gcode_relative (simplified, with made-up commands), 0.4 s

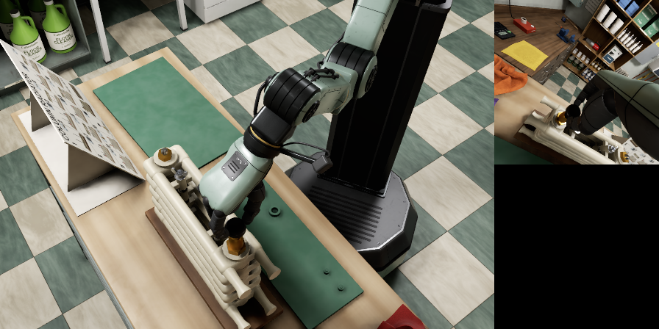R 788 -126 325, 0 0 -100, 84 -54 0, 17, tips 20 30 149, 20 79 150, 8 54 75, -14 51 67. Base. Camera 1227 77 1126, -56 -23 -79, -38 93 0

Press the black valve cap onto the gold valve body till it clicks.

G91 G1 X1.1 Y-0.4 Z-10.3 A0.0 B0.0 C0.0 S1.9
